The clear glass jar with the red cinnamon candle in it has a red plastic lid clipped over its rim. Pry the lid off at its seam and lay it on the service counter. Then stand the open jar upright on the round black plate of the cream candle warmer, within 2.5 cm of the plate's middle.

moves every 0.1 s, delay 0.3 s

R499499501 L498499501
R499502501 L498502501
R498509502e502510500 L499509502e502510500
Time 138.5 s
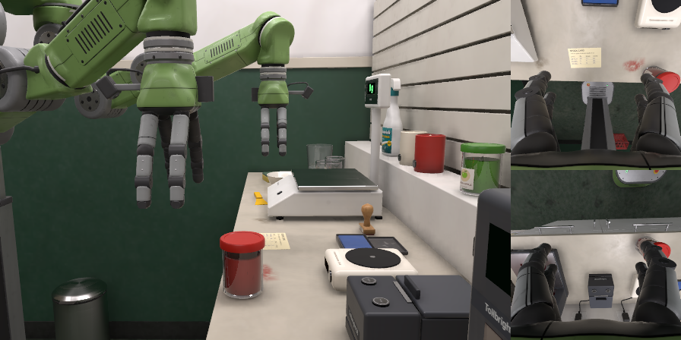C509 R474525383500600500504500600126t518426647i518574647m482574647r482426647e411490418 L512525493500600500496500400126t518574647i518426647m482426647r482574647e440482517

R498517502e501518500 L499517502e502518500
R499521501e502523500 L499522502e501522500
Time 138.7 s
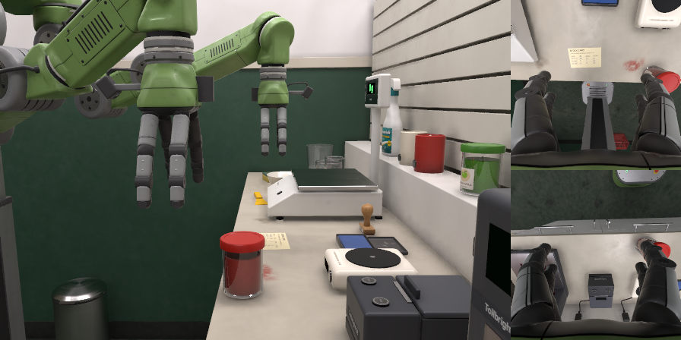C509 R474525383500600500504500600126t518426647i518574647m482574647r482426647e411490418 L512525493500600500496500400126t518574647i518426647m482426647r482574647e440482517

R500520501e502522499 L499521501e501521500
R499516501e502518500 L499517501e502518500
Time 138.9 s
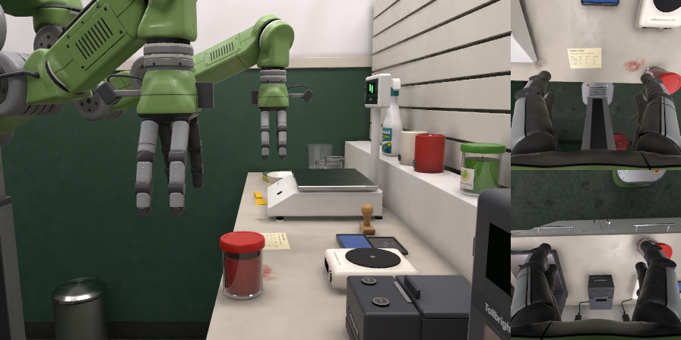C509 R474528383500600500504500600126t518426647i518574647m482574647r482426647e411492418 L512528493500600500496500400126t518574647i518426647m482426647r482574647e441483517

R498507501e501509500 L498508501e502510499
R498501501 Le502503500
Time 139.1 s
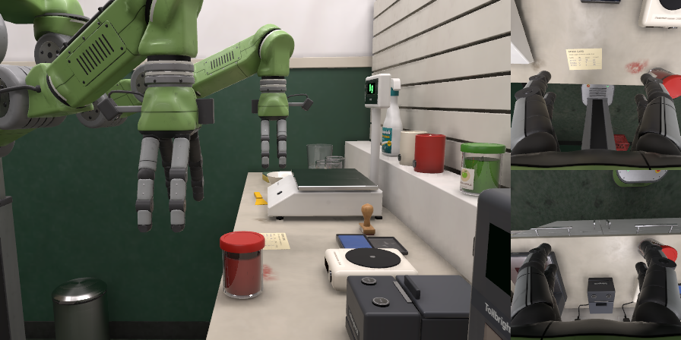C509 R474533383500600500504500600126t518426647i518574647m482574647r482426647e411497418 L512533493500600500497500400126t518574647i518426647m482426647r482574647e441488517

hold
hold
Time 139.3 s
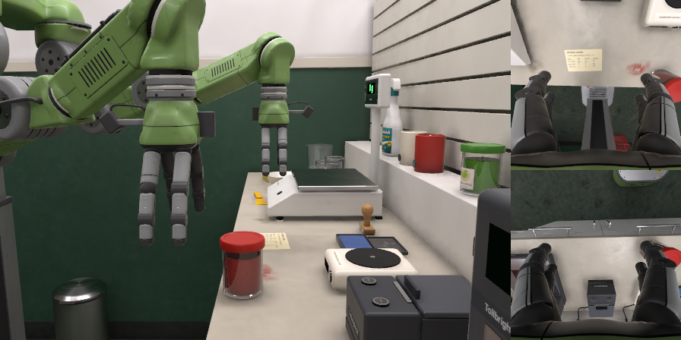C509 R474536383500600500504500600126t518426647i518574647m482574647r482426647e411501418 L512536493500600500496500400126t518574647i518426647m482426647r482574647e441492517

hold
R501501507499500499500t500502500i500499500m500499500r500501500 L494503496499501496500t500498500i500502500m500502500r500498500
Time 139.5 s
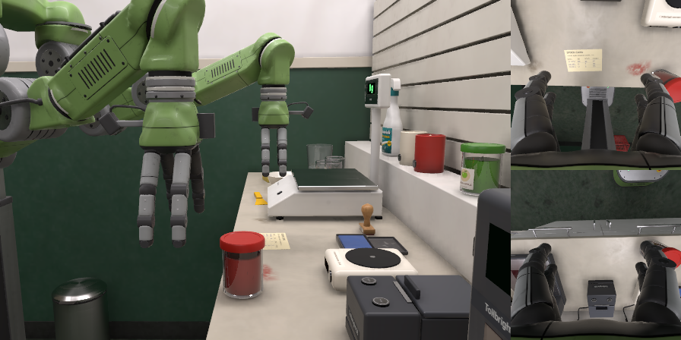C509 R474536383500600500504500600126t518426647i518574647m482574647r482426647e411501418 L512536493500600500496500400126t518574647i518426647m482426647r482574647e441493517

R503502513498500497500t500507500i500493500m500493500r500507500 L488506490498502491500t500493500i500507500m500507500r500493500
R504504519498500496500t500512500i500488500m500488500r500512500 L481509484497503486500t500488500i500512500m500512500r500488500
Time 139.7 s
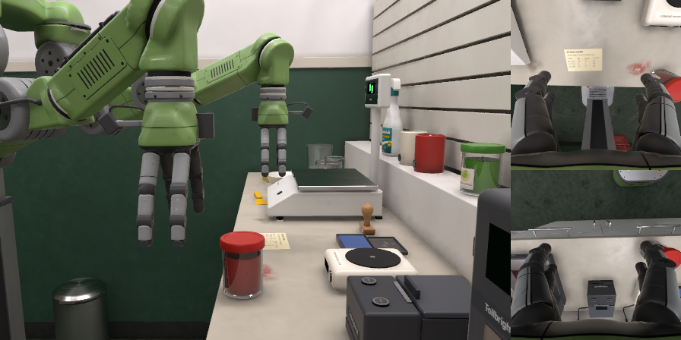C509 R474536383500600500504500600126t518426647i518574647m482574647r482426647e411501418 L512536493500600500496500400126t518574647i518426647m482426647r482574647e441493517

R505504523499500496500t500511500i500489500m500489500r500511500 L477510480496505483500t500489500i500511500m500511500r500489500
R507505526499500496500t500506501i500490502m500490502r500510502 L475512478496505483500t500495501i500503501m500503501r500497501
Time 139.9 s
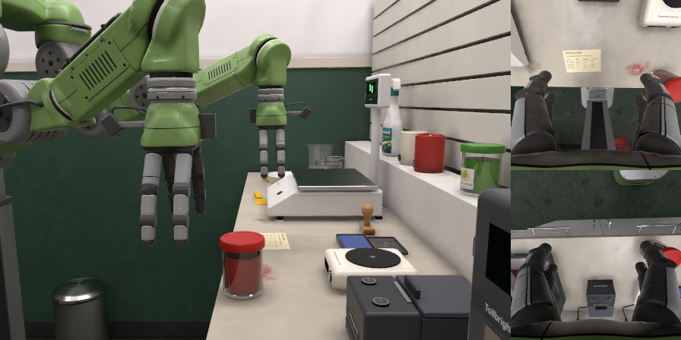C509 R475537385501600499504501600126t518428647i518573647m482573647r482427647e411502419 L511537492504600499496500400126t518573647i518428647m482428647r482572647e439495517

R508506526499501497500t500495500i500500499m500500499r500500499 L476513478496505483500t500489502i500519502m500519502r500481502
R509507525500501498500t500498499i500500499m500500499r500500499 L477514478495505482500t500502500i500503500m500503500r500497500
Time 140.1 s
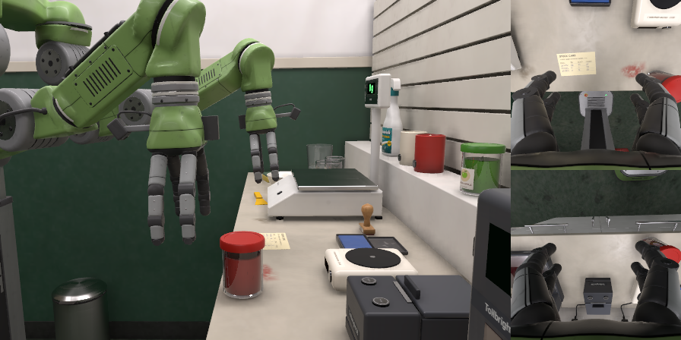C509 R477538389504600498504502600112t518436647i518564647m482564647r482436647e410505421 L507539488515599497493498400112t518564647i518436647m482436647r482564647e432503517

R509506524500500498500t500501499 L477514478495505482500t500502499
R508506525500500498500t500505501i500495501m500495501r500505501 L477513478496504483500t500501499i500501499m500501499r500499499
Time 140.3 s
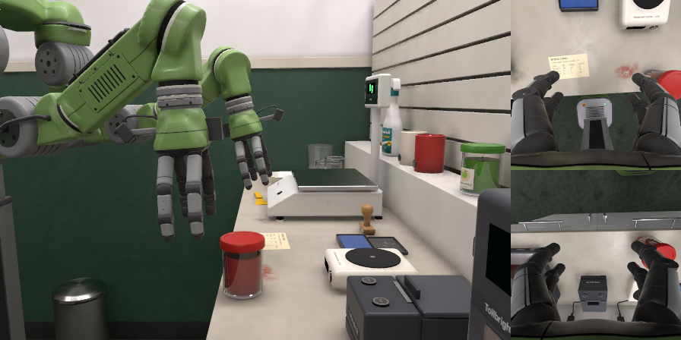C509 R478539394507600497504503600104t518439647i518559648m482559648r482441648e410508423 L502542482528596493488496401107t518561647i518438647m482438647r482562647e423512517

R508505525t500517501i500475501m500475501r500525501 L476513478496504482500t500485501i500522500m500522500r500478500
R508505525501500499500t500501500i500501500m500501500r500499500 L476513478495505482500t500499499i500497499m500497499r500503499
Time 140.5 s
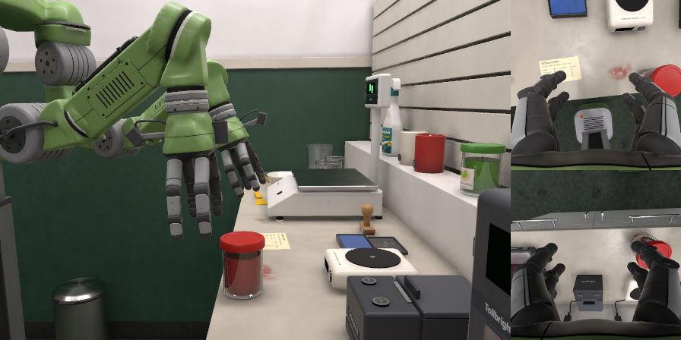C509 R481541399508600497505503600108t518436647i518560647m482560647r482440647e410511425 L498545478540591488484494401096t518559648i518446648m482446648r482554648e415521518

R508505525 L477514478495505482500
R508505525e502502508 L478515478495505482500
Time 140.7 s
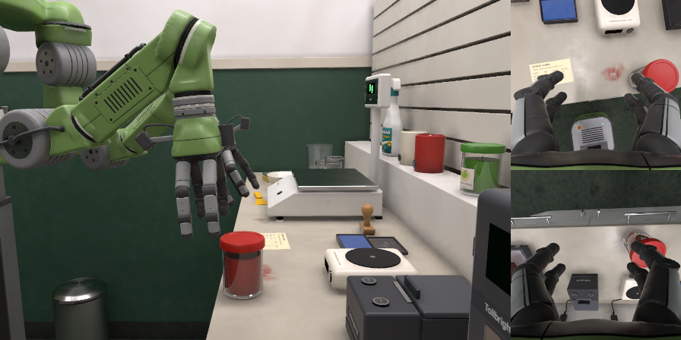C509 R483542404509600497505503600101t518440647i518557647m482557647r482443647e411513427 L493547473551585484480494402096t518558647i518446648m482446648r482554648e406529520

R508505525501501499500e503499508 L479517477495505482500e482515510
R508505525e504499508 L481518477496505482500t500501500e485508509
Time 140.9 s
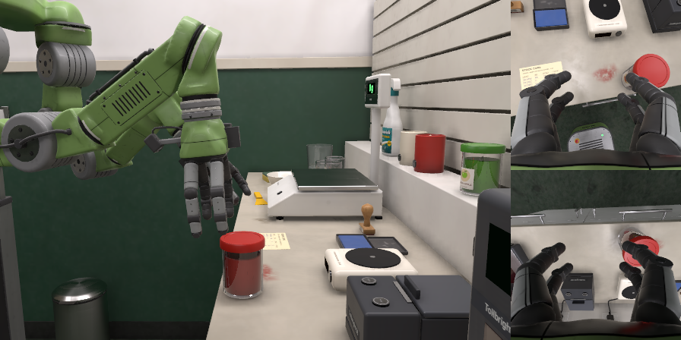C509 R485543409509600497505502600090t518445648i518551648m482551648r482449648e412514429 L488550468561576479476493403087t518554647i518451648m482451648r482549648e398535523

R509504524501500500500 L482518477495505481500
R508504524501500501500 L484522478495505480500
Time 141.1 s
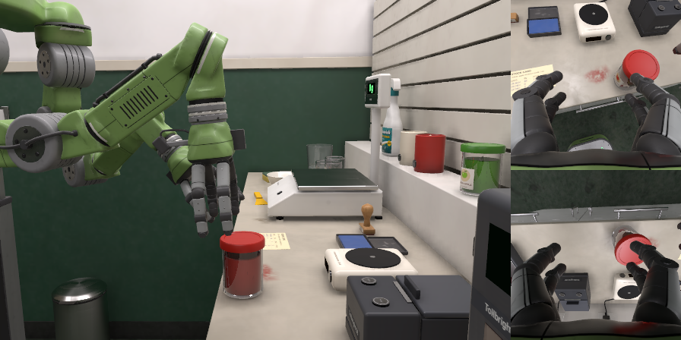C509 R487545415509600497505502600103t518440647i518559647m482559647r482441647e412515430 L484553462570567475472493404100t518558646i518442647m482442647r482558647e390541526

R508505525e507498508 L487523478495505481500e491511509
R508504524501500501500 L491524478495505482500
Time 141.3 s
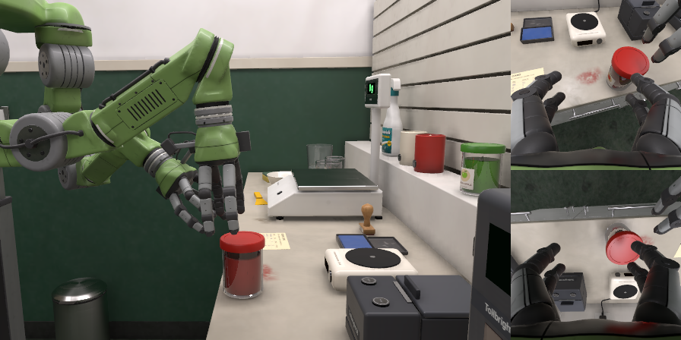C509 R488546419510600498506502600104t518440647i518560647m482560647r482440647e413515432 L481555458575560472469494405101t518559646i518442647m482442647r482558647e385543530

R507504521 L494523480496505483500
R506503517e505497506 L498520484497504486500
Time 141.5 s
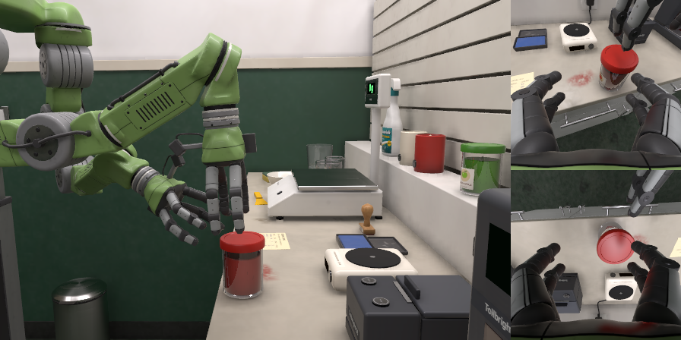C509 R491547425508600499506501600104t518440647i518560647m482560647r482440647e415515434 L477561452583544466464496407102t518559646i518441647m482441647r482559647e381546534

R504502513500500500500 L500515489498503490500
R501500507 L500508495499502495500
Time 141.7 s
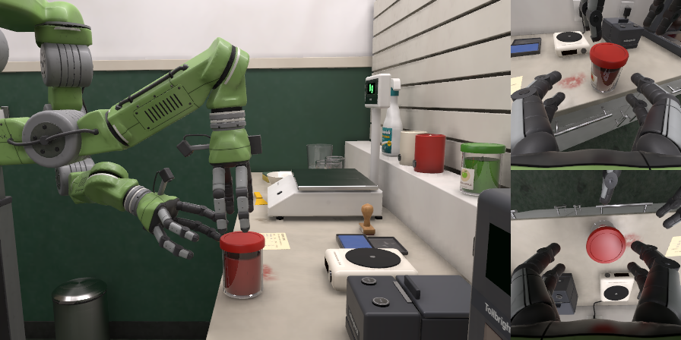C509 R493548430507600499506500600104t518440647i518560647m482560647r482440647e416514436 L476565447587533462460497408102t518559646i518441647m482441647r482559647e379548535

L499501499499501498500
L499500501
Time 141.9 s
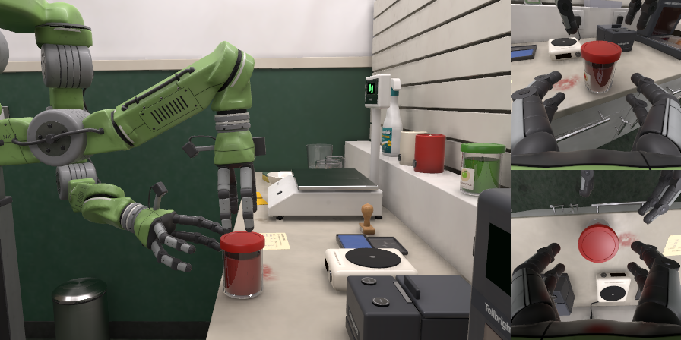C509 R494549433507600499506500600104t518440647i518560647m482560647r482440647e417513437 L476569444588524459458499409102t518559646i518441647m482441647r482559647e379551535

hold
hold
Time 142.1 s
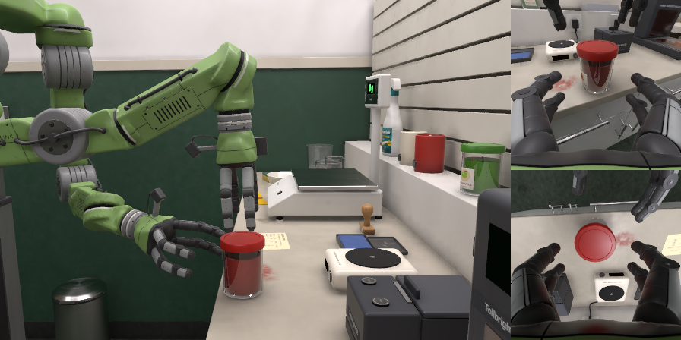C509 R495549434507600499506501600104t518440647i518560647m482560647r482440647e418513438 L476570443588521458457500410102t518559646i518441647m482441647r482559647e380553535

hold
L499499501
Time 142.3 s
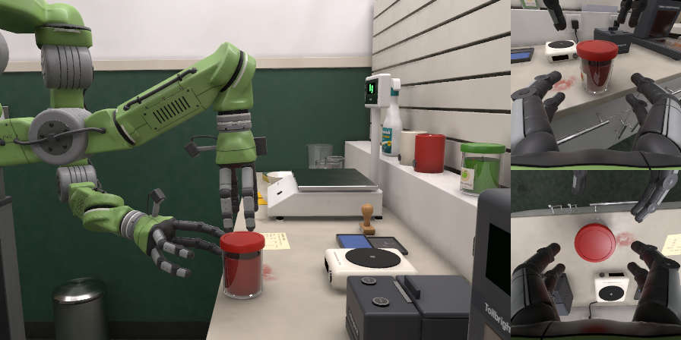C509 R495549434507600499506500600104t518440647i518560647m482560647r482440647e418513438 L476570443588521458457500410102t518559646i518441647m482441647r482559647e380553535

hold
R498499501
hold
L499499501
hold
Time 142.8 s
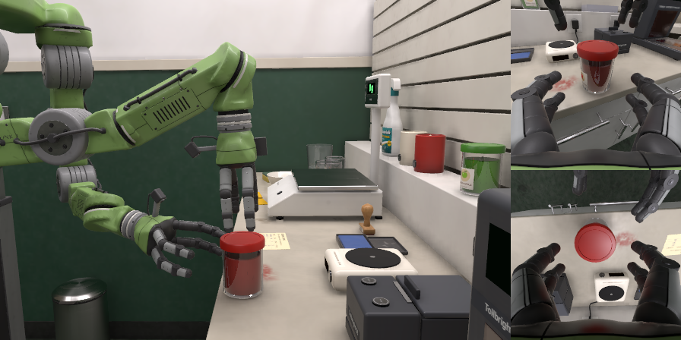C509 R495549434507600499506500600104t518440647i518560647m482560647r482440647e418513437 L476570443588521458457500410102t518559646i518441647m482441647r482559647e379553535

R499504500500500501500t500505500i500496500m500496500r500504500 L506501497t500493500i500505500m500505500r500495500
R499512500501501504500 L519505490
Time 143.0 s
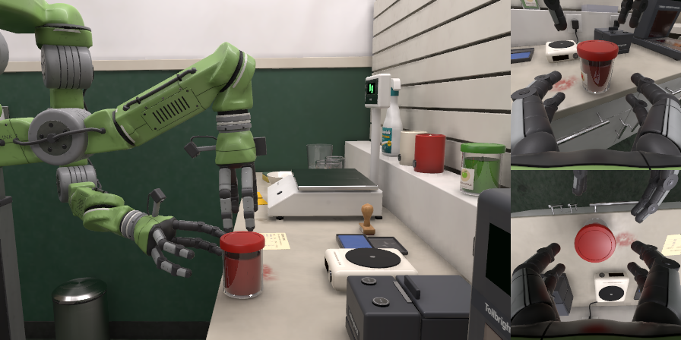C509 R494549434507600499506500600104t518440647i518560647m482560647r482440647e417513437 L476570443588521458457500410102t518559646i518441647m482441647r482559647e379553535

R500519499501501505500i500496500m500496500r500504500 L530508484i500505500m500505500r500495500
R500522499500500504500t500502500i500496500m500496500r500504500 L535509483i500505500m500505500r500495500
